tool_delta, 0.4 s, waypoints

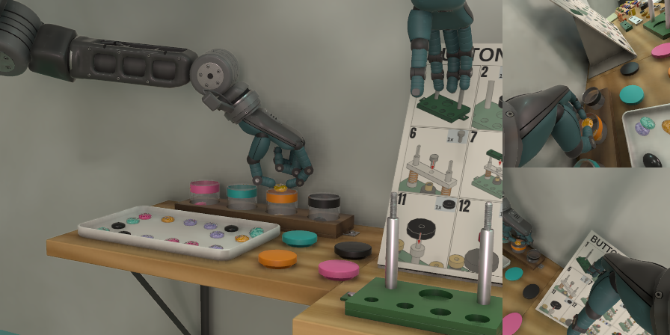R 229 61 958, 0 100 0, 49 0 87, 96, tips 15 -12 123, 21 106 124, 4 106 125, -13 107 122. L 50 251 1220, 3 100 5, -100 3 8, 7, tips 18 -31 107, 18 -62 108, 7 -44 65, -10 -42 58. Camera 312, 0 17 98, 100 0 0

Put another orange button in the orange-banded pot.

R500500500500500500500 L498497502500500500507t500506502i499495500m500501500r500500501
